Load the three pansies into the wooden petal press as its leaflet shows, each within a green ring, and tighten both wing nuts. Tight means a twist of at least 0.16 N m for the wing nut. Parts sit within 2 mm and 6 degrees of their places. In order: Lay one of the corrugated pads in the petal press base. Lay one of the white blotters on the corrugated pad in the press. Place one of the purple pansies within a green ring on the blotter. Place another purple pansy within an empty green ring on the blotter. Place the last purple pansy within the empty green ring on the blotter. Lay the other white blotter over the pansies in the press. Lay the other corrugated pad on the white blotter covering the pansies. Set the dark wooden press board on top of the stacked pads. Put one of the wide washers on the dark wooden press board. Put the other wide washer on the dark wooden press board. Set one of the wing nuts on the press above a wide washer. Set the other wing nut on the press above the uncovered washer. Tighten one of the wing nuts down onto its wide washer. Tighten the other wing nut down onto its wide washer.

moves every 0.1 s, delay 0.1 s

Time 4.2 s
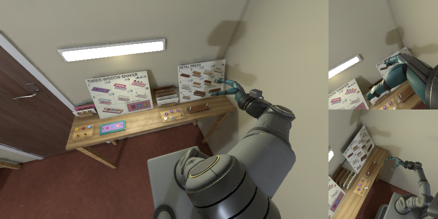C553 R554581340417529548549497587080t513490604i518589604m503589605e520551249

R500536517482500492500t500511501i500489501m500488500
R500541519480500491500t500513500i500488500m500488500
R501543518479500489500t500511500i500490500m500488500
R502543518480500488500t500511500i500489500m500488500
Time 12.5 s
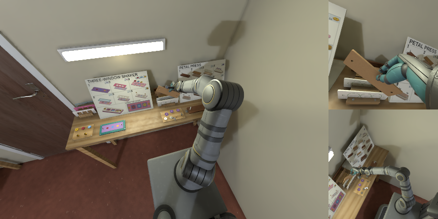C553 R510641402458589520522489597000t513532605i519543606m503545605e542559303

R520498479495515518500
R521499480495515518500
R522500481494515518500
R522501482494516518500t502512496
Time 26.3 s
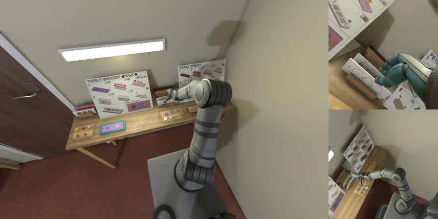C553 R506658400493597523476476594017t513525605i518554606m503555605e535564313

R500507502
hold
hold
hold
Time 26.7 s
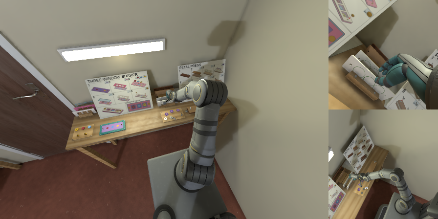C553 R506661401494597523475476594017t513525605i518554606m503555605e535566314

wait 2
R500504501
R500510502
R500514503
R500515504500499501500
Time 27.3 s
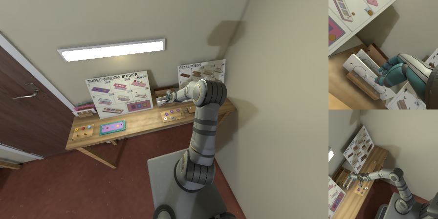C553 R506663401494597523475476594017t513525605i518554606m503555605e535566315

R500513504
R500512503
hold
hold
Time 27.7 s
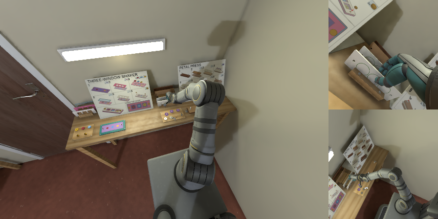C553 R506667403493597523474476594017t513525605i518554606m503555605e536570318

hold
Rt500503500i500496500m500497500
Rt500506500i500494500m500495500
Ri500494500m500495500
Rt500505500i500494500m500494500
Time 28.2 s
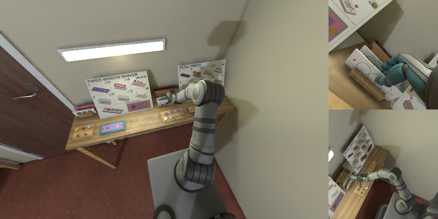C553 R506668403493597523474476594010t513528605i518550606m503551605e536570319

Rt500505500i500494500m500494500
Rt500505500i500493500m500494500
Rt500505500m500494500
Rt500504498i499496498m500499499
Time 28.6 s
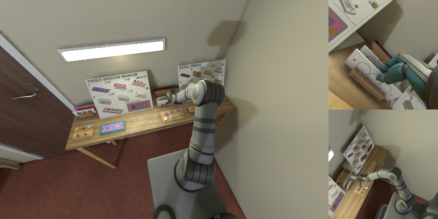C553 R506668403493597523474476594001t513532605i518545606m503546606e536570319

Rt500509496i499495497m501499498
Rt501512495i499495497
hold
hold
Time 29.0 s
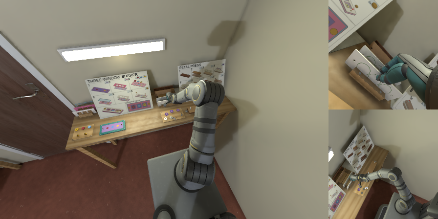C553 R506668403493597523474476594000t513532605i517543606m504544605e536570318

R501490500i500495498
R501478500
R501462499
R501453497500501501500
R503453495498505505500
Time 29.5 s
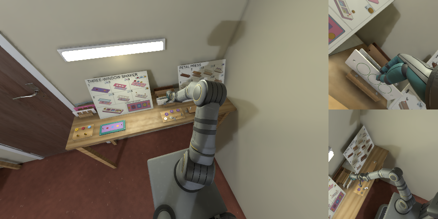C553 R506660402493597523474476594000t512532605i518542605m504545605e536565313

R505458493496509510500
R506469491495512514500
R507479491495514517500
R507486490495515518500
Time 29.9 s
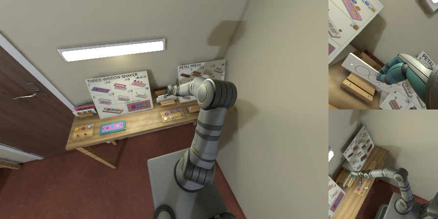C553 R507647400486597521485477596000t512532605i518542605m504545605e537560307

R508490490494516518500t503511496i499498498m500498499
R509491490494516518500
R510492490494515518500
R511494490495515518500
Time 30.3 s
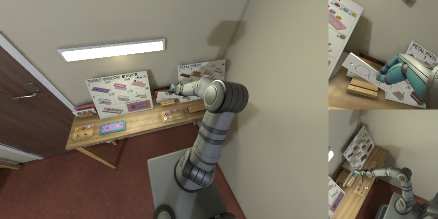C553 R509643396468593519510483598000t512532605i517542605m504545605e541557301

R513495490495515518500
R514497490494516517500
R516497489494516517500
R517499489494516517500
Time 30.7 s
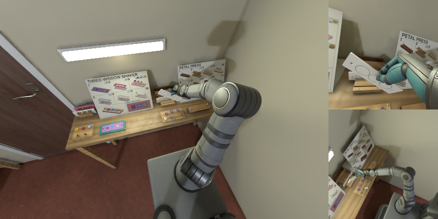C553 R513641393453586520530494595000t512532604i517542605m504545605e546556297

R519500488495516518500
R520501488495515518500
R522502488495515518500
R522503489494516518500
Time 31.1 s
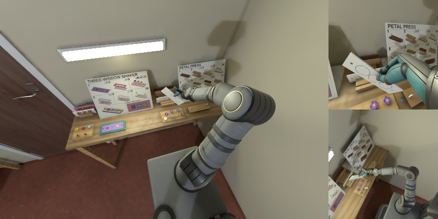C553 R518640389441577525545506589000t512532604i517542605m504545605e552557294

R523503489494516517500t504511496
R522504490494516517500
R523505490495516517500
R523506491495516518500
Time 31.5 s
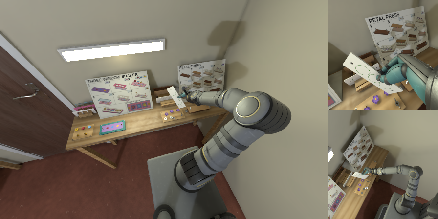C553 R526641385431565533559524577000t513532604i517542605m504545605e560559288

R523506492495516518500
R523506494495516517500
R523507494495516517500
R523508495495516517500
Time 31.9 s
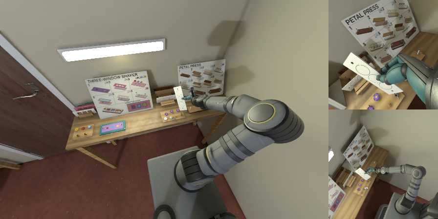C553 R533643383426553542565539565000t513532604i517542605m504545605e565561285

R524509496494516517500
R524509497494516517500
R524509498495516517500
R523510498495516517500
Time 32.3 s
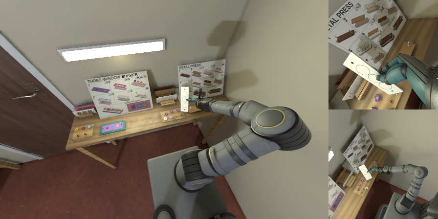C553 R542645382426540554566558547000t513532604i517542605m504545605e572565282

R523510498495517517500
R523510499494517517500
R522510499495517517500
R522511500495516517500
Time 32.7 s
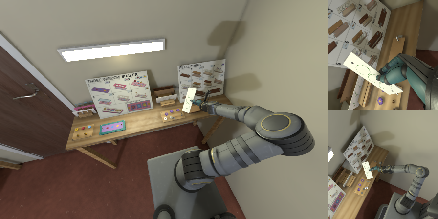C553 R550648382431529566560574531000t513532604i517542605m504545605e575569280

R521512500495516517500
R520512501495516517500
R519512502495517516500
R518513503495517516500
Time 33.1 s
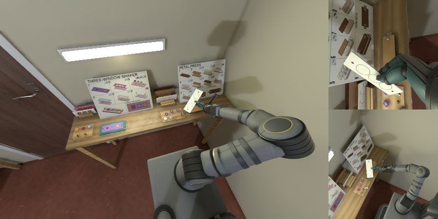C553 R557652382438521576550585517000t513532604i517542605m504545605e578571280

R517514503494517516500
R516514504494517517500
R515514504495517517500
R516514504495517517500
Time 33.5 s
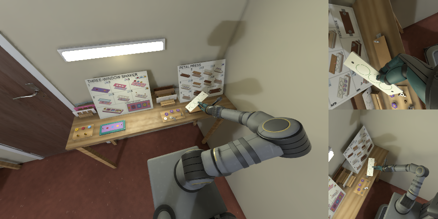C553 R564657383453515587532595501000t513532604i517543606m504545605e580575282

R515515504495516516500
R513517504495514514500
R509519503496512512500
R505519502497510510500
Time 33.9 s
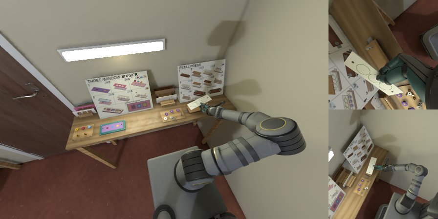C553 R569662385467512594513599492000t513532604i517543606m504545605e582579284

R502517501498507507500
R501512500499504504500
hold
Rt503512496i500496498
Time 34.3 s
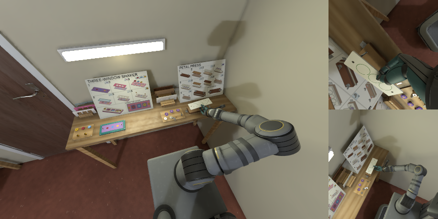C553 R570667385473512596505599489000t513532604i517543606m504545605e585583285

hold
hold
hold
hold
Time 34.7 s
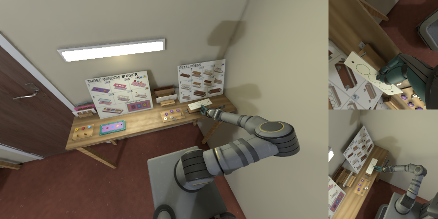C553 R571668385474512596504599489000t513532604i517543605m504545605e585584284

R499501501499501503500
R499503501498501506500
R498503501498502508500
R499503501498502507500
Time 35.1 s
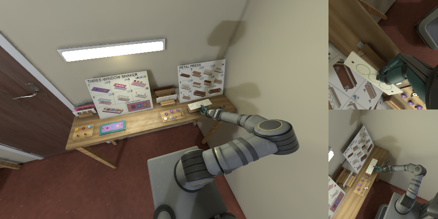C553 R570668385474512596500599488000t513532604i517543605m504545605e584583285

R499503501499501505500
R499504501
R499504501
R499504500
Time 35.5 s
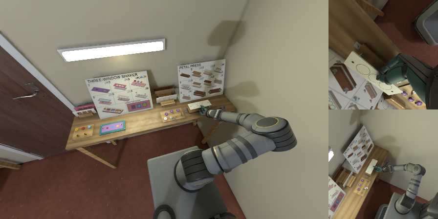C553 R570670385474512596494599486000t513532604i517543605m504545605e584583288

R500504500
R500505500499500499500
R499505500493500498500
R499504501487500497500
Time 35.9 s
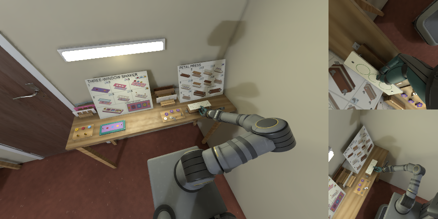C553 R570671385474512596495599486000t513532604i517543605m504545605e584584288

R500501502483500496500
R500498503483500495500
R500496502488501496500
hold
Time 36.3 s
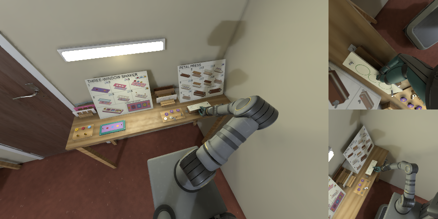C553 R570672385475532591499594467000t513532604i517542605m504546605e566571303

hold
hold
R500500501
hold
hold
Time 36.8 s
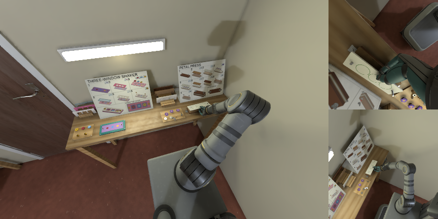C553 R570672385476534591500594465000t513532604i517542605m504546605e564570304

R500499500t503509497i500497499m500498500
R499498500t501503499i500499500m500499500
Rt500499500i500501500m500501500
R500497500t500499500m500502500
Rt500498500i500502501m500503500
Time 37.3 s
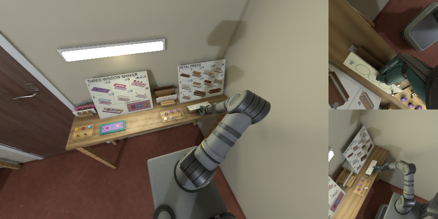C553 R570672385476534591500594465001t513531605i518543606m504546605e564570304

R501498498t500498500i500504501m500503500
R501499495t501496500i500509501m500505500
R502499492t500499500i500507500m500501500
R502499490t500495500i500511500m500505500
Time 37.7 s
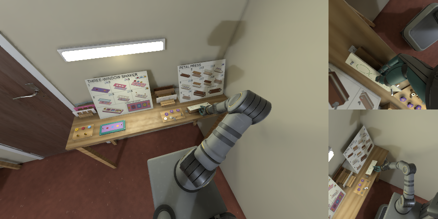C553 R570671384476534591500594465009t513527605i517548606m504550605e564569303

R503498488t500497500i500506499
R503496487i500503499
R502494487
R501490490
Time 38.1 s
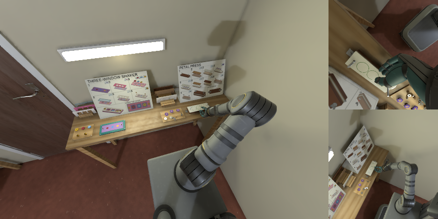C553 R571670380476534591500594465017t513524605i517554605m504554605e564567300

R499488492
R498488495
R497490496
hold
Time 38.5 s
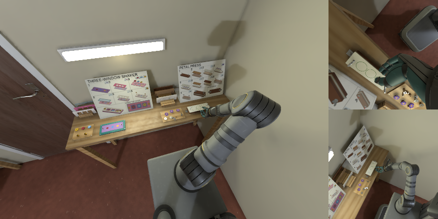C553 R571667377476534591500594465017t513524605i517554605m504554605e563565298

hold
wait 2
Rt500499500i500502501
Rt500492501i500510502m500494497
Rt500480502i498522502m501483480
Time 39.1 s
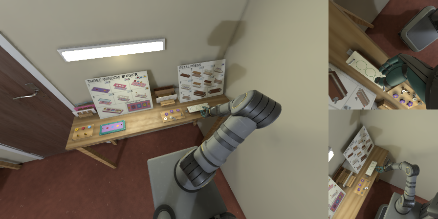C553 R571665377476534591500594465018t513524605i518556606m504554605e561564297

Rt500472500i496528499m501482465
Rt500473497i496525496m502489467
Ri497514496m501499478
Rm500501490
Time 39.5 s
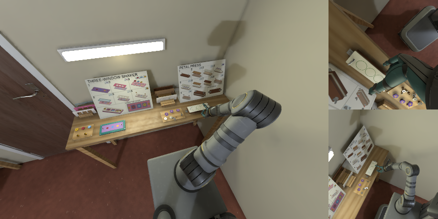C553 R571665377476534591500594465052t513496605i514585605m505536570e561564297

Rt500496499m500501495
hold
Rm500500499
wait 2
R499494501501495498500t500505501i500496499
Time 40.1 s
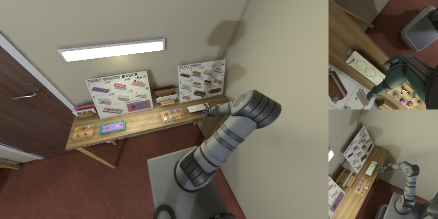C553 R571665377476534591500594465059t513490603i513585605m505537563e561564297

R498488501502490495500t500509500i500490492
R497485502503485492500t500511496i500488491
R495486502504482490500t500513489i500489487
R494490503505480489500t500512487i500490492
